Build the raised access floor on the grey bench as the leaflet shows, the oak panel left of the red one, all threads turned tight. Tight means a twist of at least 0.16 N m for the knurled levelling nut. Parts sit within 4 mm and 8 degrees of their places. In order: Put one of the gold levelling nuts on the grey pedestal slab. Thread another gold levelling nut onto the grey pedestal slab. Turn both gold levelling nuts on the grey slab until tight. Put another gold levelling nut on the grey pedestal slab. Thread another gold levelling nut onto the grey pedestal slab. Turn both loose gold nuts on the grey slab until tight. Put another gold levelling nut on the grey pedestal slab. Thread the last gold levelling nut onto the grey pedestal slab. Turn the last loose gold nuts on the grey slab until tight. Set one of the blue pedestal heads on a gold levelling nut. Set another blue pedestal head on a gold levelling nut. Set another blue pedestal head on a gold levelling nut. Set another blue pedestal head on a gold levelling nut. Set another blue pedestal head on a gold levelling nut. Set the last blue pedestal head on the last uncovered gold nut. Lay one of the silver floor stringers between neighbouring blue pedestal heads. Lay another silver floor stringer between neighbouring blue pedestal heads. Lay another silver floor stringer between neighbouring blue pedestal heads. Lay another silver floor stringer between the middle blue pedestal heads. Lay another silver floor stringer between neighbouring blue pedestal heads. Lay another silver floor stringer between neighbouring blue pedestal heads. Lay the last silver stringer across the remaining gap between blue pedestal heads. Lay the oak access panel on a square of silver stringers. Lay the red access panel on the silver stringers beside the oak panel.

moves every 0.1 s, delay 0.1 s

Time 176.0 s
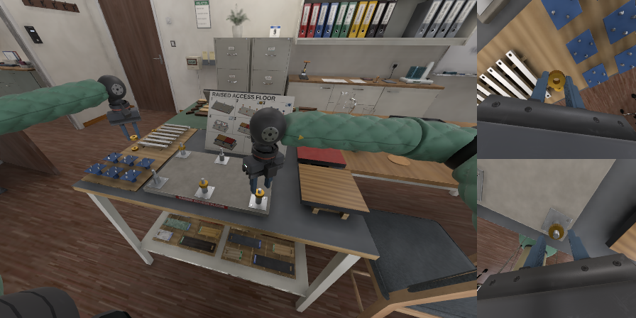C536 R518595339500600500589500547042e643549326 L383589412500600500415500448030e321542302

R501502498500490500500 L557497492500485499500
R500502498500490500500 L557498492500485499500
R501502499500490500500 L557498492500485500500e520485530
R501502499500490500500 L556497492500485500500e522484531
R501502499500490500500 L556498492500485500500e524486532
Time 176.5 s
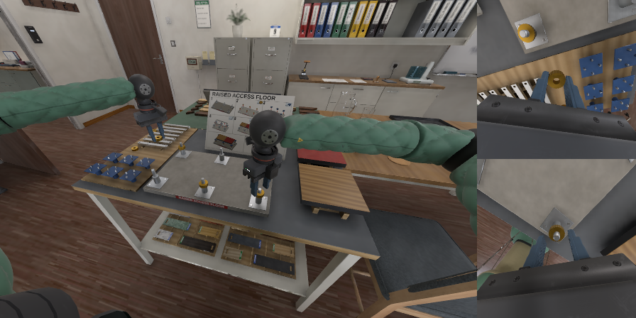C536 R518596339500600500578500562042e643551326 L413588408500600500433500425030e329535315

R500502499501490500500 L558499492500484499500e526487533
R500502499501490500500 L558498492500484499500e529486534
R500502498500491501500 L556497492500485500500e531486534
R500502498500491501500 L557498492501485500500e533487534
R501502499500490500500 L557499492501485500500e535489534
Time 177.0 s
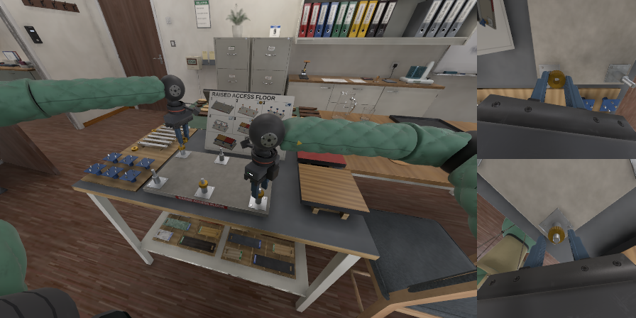C536 R518598339500600500566500576042e642553326 L443588405500600500457500410030e341527330

R500502499500490500500 L557500492500484499500e538488534
R500502499500490500500 L556501492500485499500e540489533
R500502499500490500500 L552503492500485500500e538491530
R501501499500490500500 L544506493500485500500e535495526
R501500499501490500500 L531507495501488499500
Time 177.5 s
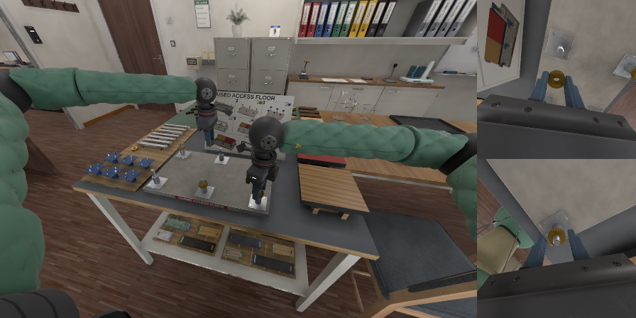C536 R517600339500600500550501586042e642554326 L472590401499600500484500401030e360520346

R500500499501490500500 L516506497501494499500
R499499498500492500500 L506503498
L501500499500500500500
hold
R502499499 L501498499
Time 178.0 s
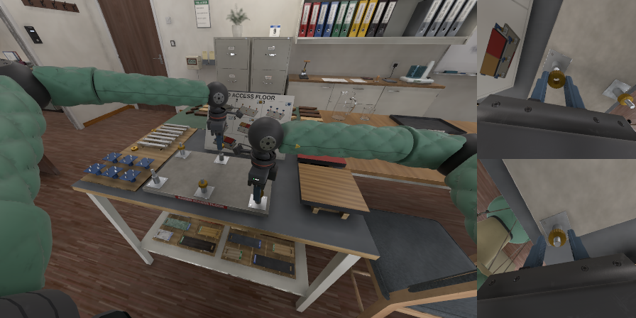C536 R517600339500600500537500593042e641555326 L481593400500600500495500400030e366519350

hold
hold
hold
L500499499
L501500499
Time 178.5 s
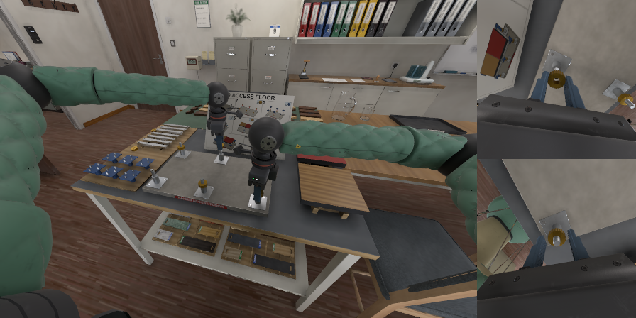C536 R517601339500600500538500593042e642555326 L481593400500600500495500400030e366519350

L501502499
L501503499
L500504498
L500504498
L501504499
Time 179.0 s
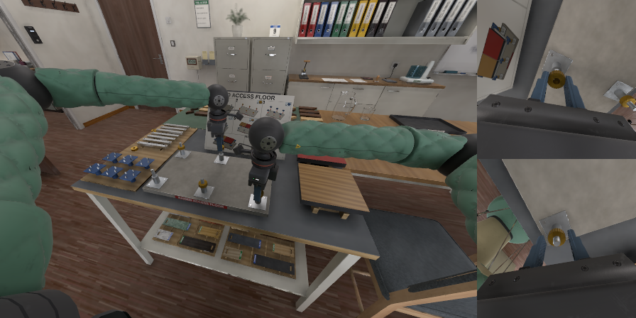C536 R517601339500600500538500593042e642555326 L480595400500600500495500400030e366520351

L501504499
L501504499
L500504498
L500504498
L501504499
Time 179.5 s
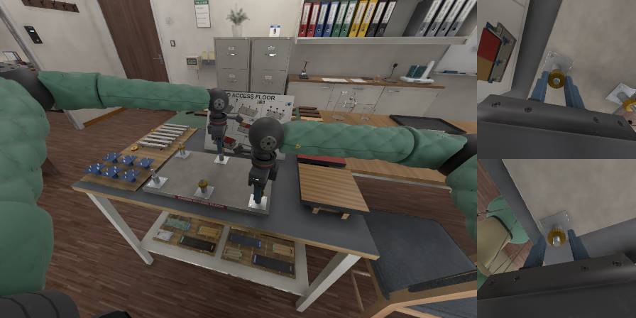C536 R517601339500600500538500593042e642555326 L481598400500600500495500400030e366522351

L501504499
L501504499
L500502499
L501500499
L501499499
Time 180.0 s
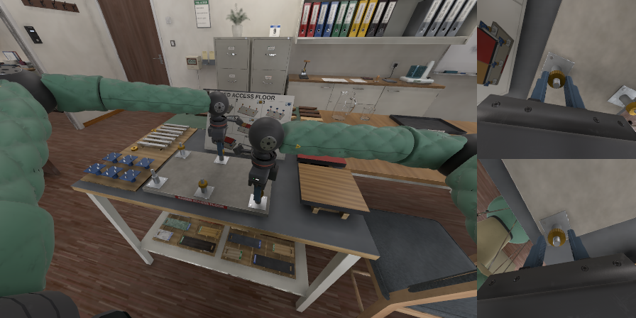C536 R517600339500600500538500593042e642555326 L481601400500600500495500400030e366523352

L501499499500500500500
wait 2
R500499499500506500478 L501499499500506500500e505501504
R500499499500515500500 L501499499500514500500
R501499499501531500500 L501499499500531500500
R501499498500547500500e501498499 L501499499500548500500e503508504
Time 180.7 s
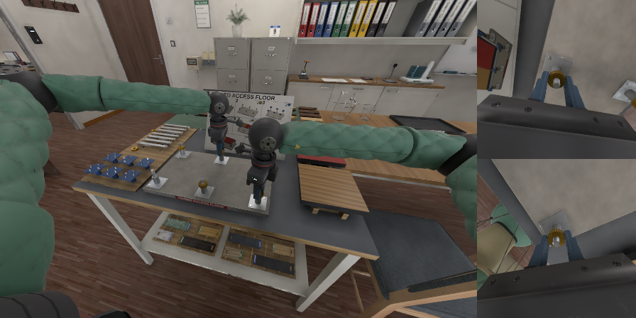C536 R517601339500600500552500585030e642555326 L481601400500600500480500402030e366523352

R501499498500555500500 L501499499500555500500
R501499498500557500500 L501499499500557500500e503508504
R501499498500557500500 L501499499500557500500
R501499498500558500500 L501499499500558500500e503507504
R501499498500558500500 L501499499500559500500
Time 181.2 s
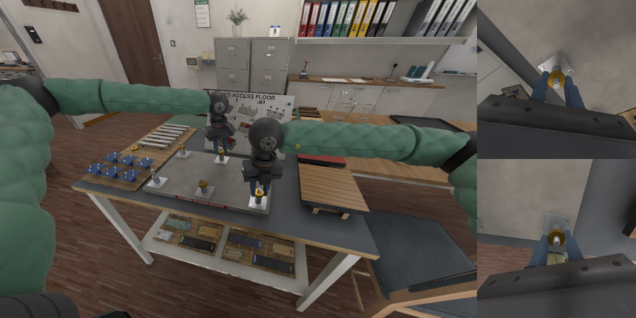C536 R517601339500600500600500502030e642553326 L481601400500600500407500464030e365526352

R501499498500557500500e500497500 L501499499500558500500e502509504
R501499498500556500500 L501499499500557500500
R501499498500557500500 L501499499500558500500e503508504
R501499498500556500500 L501499499500556500500
R501499498500558500500 L501499499500557500500e504507504
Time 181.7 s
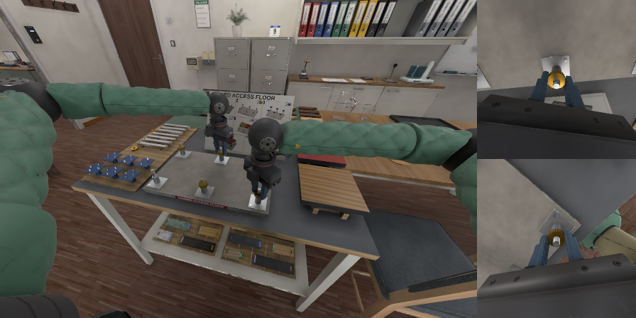C536 R517601339500600500552500414030e642551326 L481601400500600500423500564030e365529352

R501499498500557500500 L501499499500557500500
R501499498500556500500e501497499 L501499499500557500500e503507504
R501499498500557500500 L501499499500557500500
R501499498500557500500 L501499499500557500500e504506504
R501499498500556500500 L501499499500556500500
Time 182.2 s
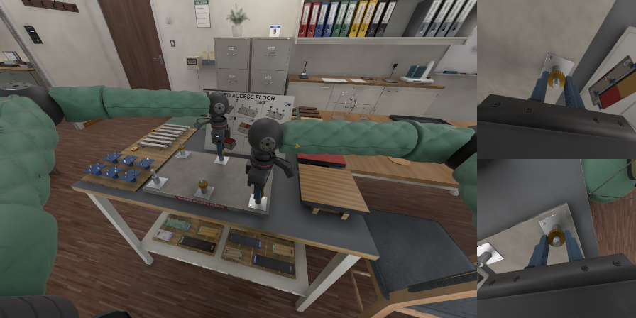C536 R517601339500600500452500412030e642549326 L481601400500600500516500599030e364532353

R501499498500558500500e501498499 L501499499500558500500e504506504
R501499498500557500500 L501499499500557500500
R501499498500557500500 L501499499500557500500e504507504
R501499498500556500500 L501499499500556500500
R501499498500557500500e500497499 L501499499500557500500e504506504
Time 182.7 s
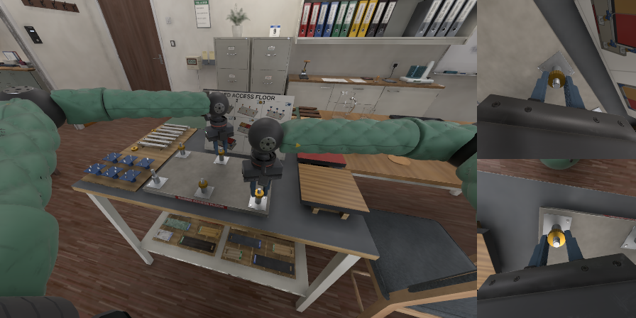C536 R517601339500600500400500498030e642547326 L481601400500600500594500535030e364534353

R501499498500557500500 L501499499500557500500
R501499498500556500500 L501499499500556500500e505505504
R501499498500557500500 L501499499500557500500
R501499498500553500500e500497500 L501499499500553500500e503506503
R501499498500533500500 L501499499500534500500
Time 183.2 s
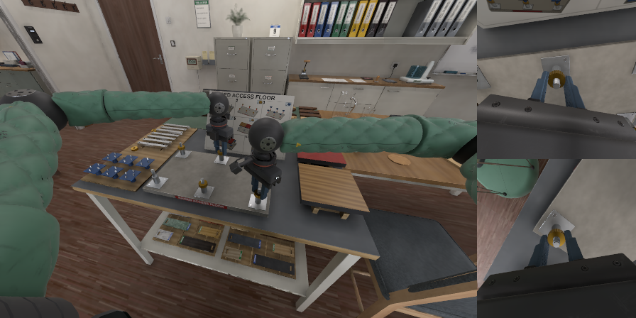C536 R517601339500600500448500585030e642544326 L481601400500600500578500437030e364536353

R501499498500513500500
hold
hold
R501499499500500500500
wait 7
R501499499500499500510 L501499499500499500511
R501499498500494500500 L501499499500494500500
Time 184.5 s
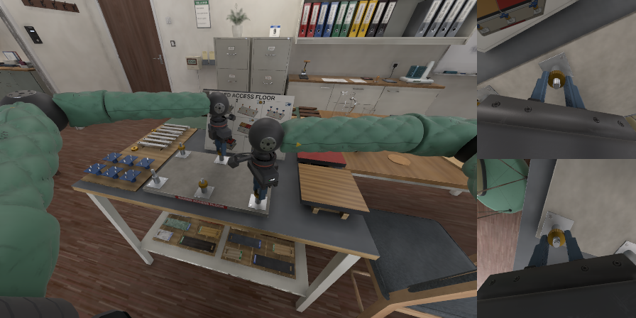C536 R518601339500600500467500594030e642543326 L481601400500600500563500423030e364537353

R501499498500485500500 L501499499500486500500
R501499498500468500500 L501499499500469500500
R500498498500452500500 L501498498500453500500e503498502
R500498498500445500500 L500498498500445500500
R500498499500444500500e500507501 L500498499500444501500e505496503
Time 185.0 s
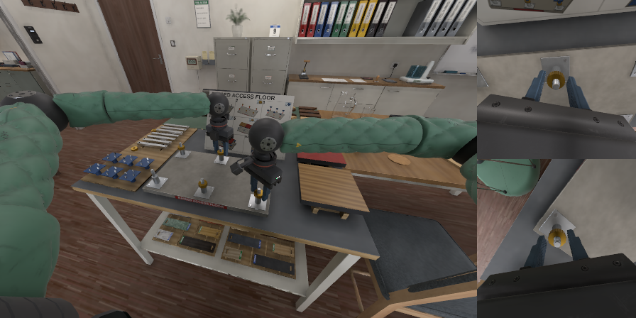C536 R517601339500600499429500571040e642544326 L481602400500600499590499456041e364536353

R500499499500444500500 L500499499500443501500
R501499499500442500500 L501498499501442500500
R501499499500442500500e501507500 L501499499501443500500e505498503
R501499499500443500500 L501498499500443500500
R500498499500443501500 L501498499500443500500e505497503
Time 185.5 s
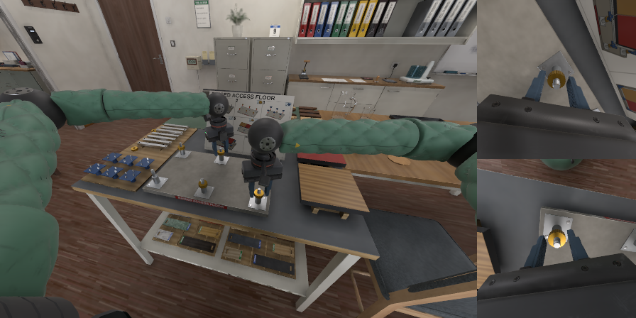C536 R518601339501600499403500475040e642547326 L481602400500600500583500555041e364534353

R500499498500443501500 L500499499500443500500
R501499499500444500500 L501498499500444500500e505497503
R501499499500444500500 L501498498500444500500
R500499499500443500500e500505500 L501498499500443500500e505497503
R500499498500444500500 L500499499500444500500
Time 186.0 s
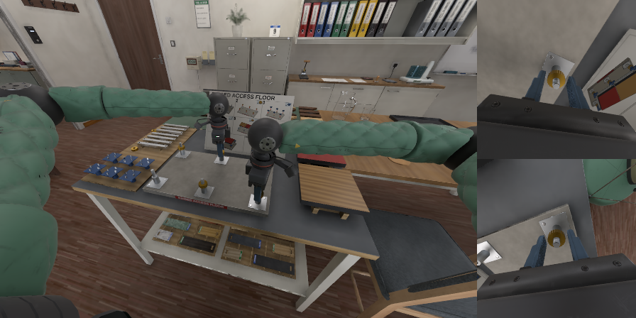C536 R517601339501600500474500403040e642550326 L481602400500600500493500600041e364532352

R501498499500444500500 L501498499500444500500e505497503
R501499499500443500500 L501498498500443500500
R501499499500444501500 L501498499500443500500e506495503
R500499499500443501500e502506499 L500499499500443500500
R500498499500444500500 L501498499500444500500
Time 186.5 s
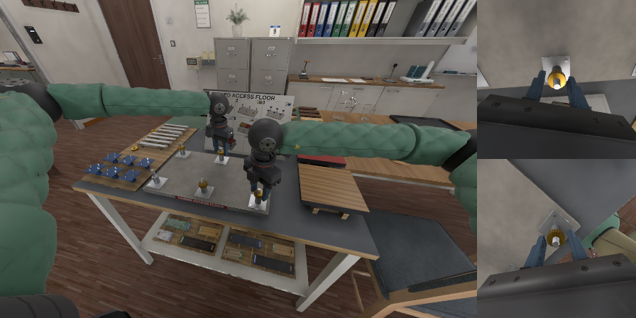C536 R517601339500600500571500429040e642552326 L481602400500600500410500543041e365529352

R500498499501443500500 L500498498500443500500
R500499499500443500500 L500499499500444500500e505498503
R501499499500448500500 L501498499500448500500
R501499499500467500500 L501498499500467500500
L501498499500487500500
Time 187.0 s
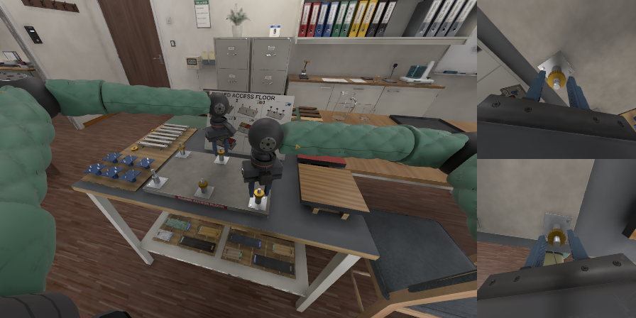C536 R517601339500600500597500524040e642554326 L481602400500600500416500446041e366527352

R500499499500498500500 L500498499
hold
hold
R501498498500506500480 L501499499500506500480
R501498499500514500500e501498499 L501499499500514500500e506501504
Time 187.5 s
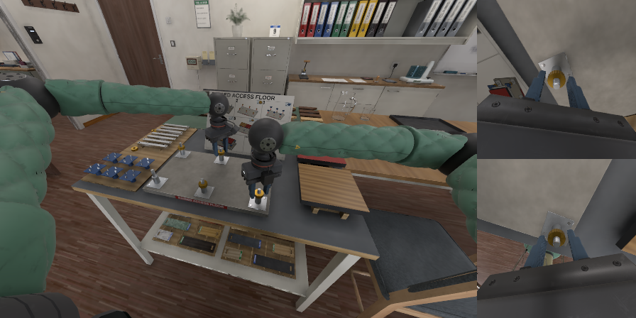C536 R517601339500600500594500534040e642554326 L481602400500600500423500436041e365527352

R501499499501530500500 L501498499500530500500
R501499499501544500500 L501498499501545500500
R501499499500552500500 L501498499500553500500e503507504
R501499499500553500500 L501498499500553500500
R501499499500554500500e500498500 L501498499500554500500e502506503
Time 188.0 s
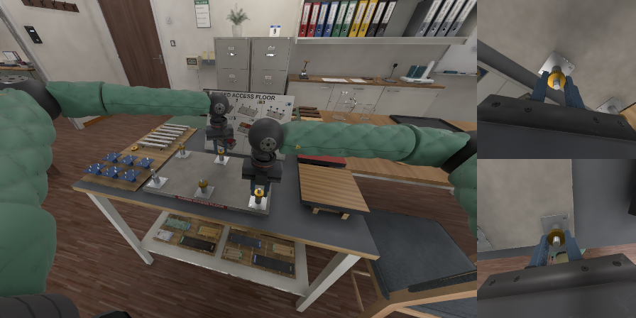C536 R517601339500600500597500475029e642552326 L481602400500600500400500492029e365528352

R501499499500553500500 L501498499500554500500
R501499499500554500500 L501498499500555500500e501508503
R502499499500553500500 L501498499500554500500
R502499498500553500500 L501498499500553500500e504506504
R502499498500554500500 L501498499500553500500
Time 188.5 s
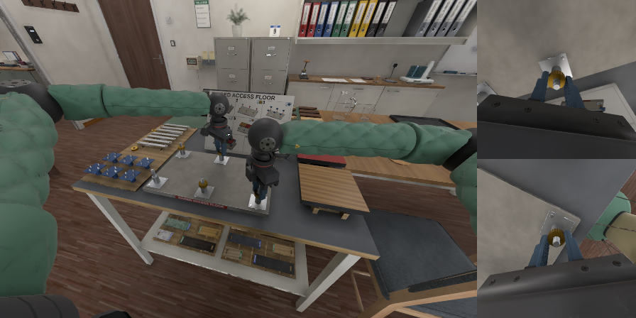C536 R517601339500600500533500405029e642551326 L481602400500600500439500579029e365531353

R502499498500553500500e500498500 L501498499500553500500e503506503
R502499498500554500500 L501498499500554500500
R502499498500554500500 L501498499500555500500e502506503
R502499498500553500500 L501498499500554500500
R502499498500553500500 L501498499500553500500e503504503
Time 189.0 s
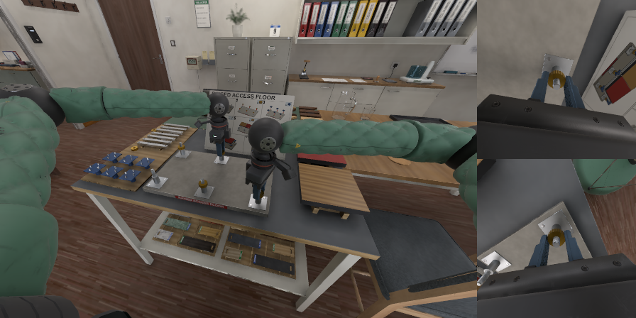C536 R517601339500600500439500421029e642549326 L481602400500600500533500594029e365533353

R501499497500553500500 L501498499500553500500
R501499497499554500500e499496500 L501498499500554500500
R501499497499554500500 L501498499500555500500
R501499497499554500500 L501498499500555500500e505505504
R501499497499553500500 L501498499500553500500
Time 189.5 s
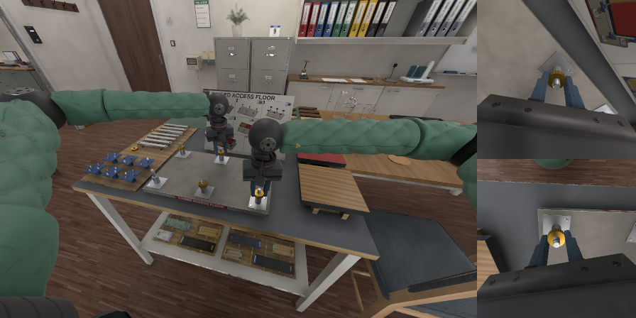C536 R517601339500600500400500508029e642546326 L481602399500600500597500523029e364536353

R501499497500553500500 L501498499500554500500e505505504
R501499497500553500500 L501498499500554500500
R501499497499554500500e500498500 L501498499500554500500e505505504
R500499498499551500500 L501498499500551500500
R500499498500531500500 L501498499500532500500
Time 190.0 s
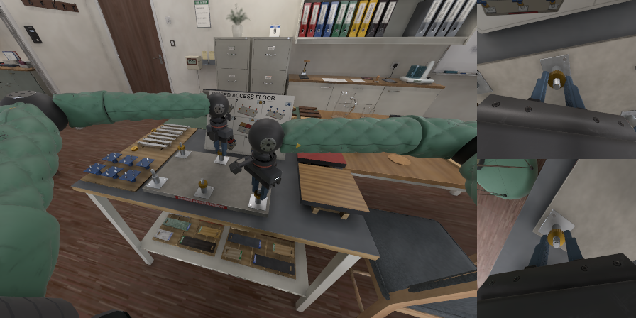C536 R518601339500600500451500587029e642544325 L481602399500600500573500432029e364537353

R500499498500512500500 L501498499500513500500
hold
hold
R500499498500494501511 L501498499500494500511
R500499498500485501500 L501498499500485500500
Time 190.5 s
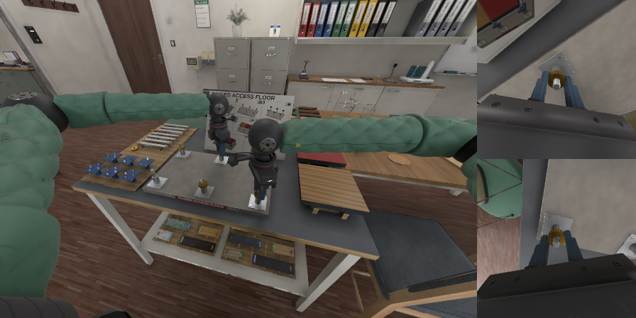C536 R517601339500600500476500597029e642543325 L480602400500600500551500414029e364538353

R500499498500468500500 L501498499500468500500e505498503
R500499498500452500500 L501498499500451500500
R501498499500444500500e500506501 L501498499500443500500e506497503
R501498499500442500500 L501498499500442500500
R501498499500443500500 L501497499500444500500e505498503
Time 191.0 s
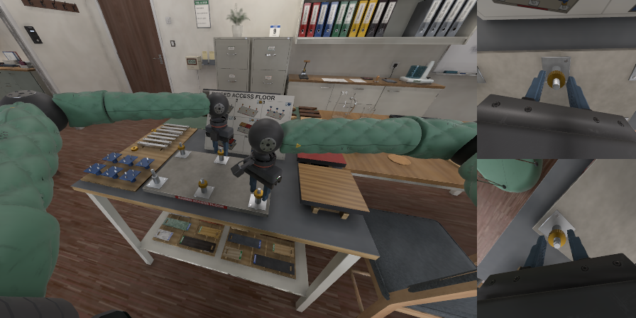C536 R517601339500600500423500564040e642545326 L481602400500600500593500463040e364536353

R500499498500444500500 L500498499500444500500
R500499499500443500500 L501498499500443501500e504498503
R501499499500443500500 L501499498500443501500
R501499499500443500500e501505500 L501498499500444500500e505497503
R501499498500443500500 L500498499500443500500
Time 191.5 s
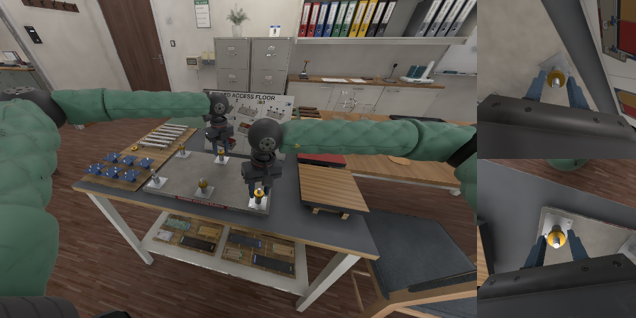C536 R517601339500600499406500466040e642548326 L481602400500600500579500561040e364535353

R500498498500444500500 L500497499500443500500e504496502
R500499499500443500500 L501498498500443500500
R501499499500443501500 L501498499500443500500e505498503
R501499499500443501500 L501499499500443501500
R501499499500443500500e501504500 L501498499500443501500e505496503
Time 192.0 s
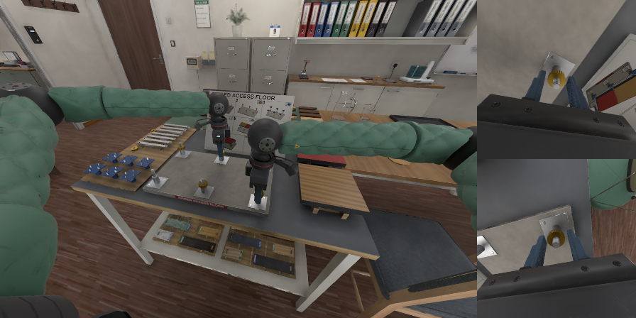C536 R517601339501600500483500402040e642550326 L481602400501600500487500599040e364532352

R500499499500443500500 L501498498500443500500
R500498499500443500500 L500497499500443500500e503498502
R500499499500443500500 L500499499500443500500e506495503
R501499499500443500500 L501498499500443500500
R501499499500443500500 L501498499500443500500
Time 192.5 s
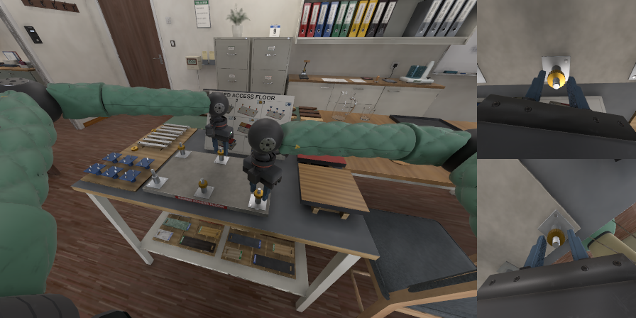C536 R517601339500600500577500436040e642551326 L481602400500600500407500538040e365529352

R501498499500443500500e501505499 L501498499500443500500e506496503
R500498499500447500500 L500498499501447500500
R500499499500467500500 L500497499501467500500
hold
R501499499 L501499499
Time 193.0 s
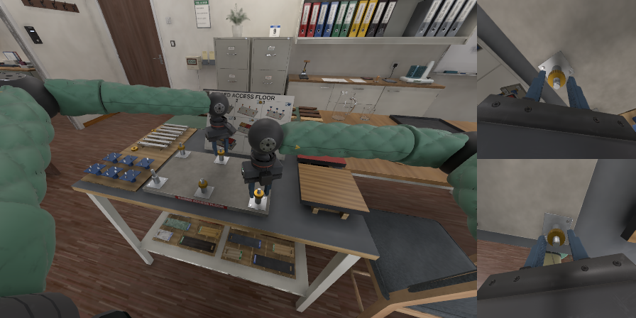C536 R517601339500600500598500522040e641553326 L480601400500600500413500450040e365526352

hold
hold
hold
R500498499500506500480 L501498498500506500480
R500498499500514500500 L501498499500514500500
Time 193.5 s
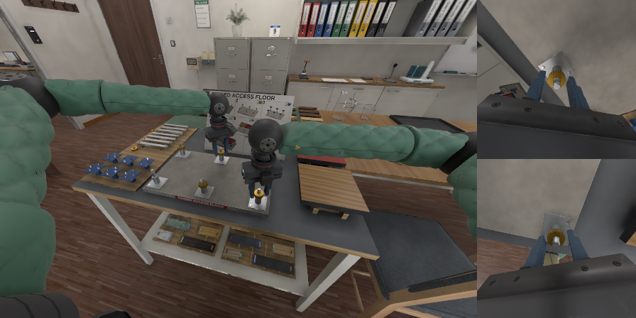C536 R517601339500600500598500522040e642553326 L481602400500600500414500450040e365527352

R500499499501531500500 L500498499500531500500e505504504
R501499499501547500500 L500499499500547500500
R501499499500555501500e502499499 L501499499500555500500e503508504
R501499498500557501500 L501499499500557500500
R501499498500558500500 L501499499500558500500e503508504
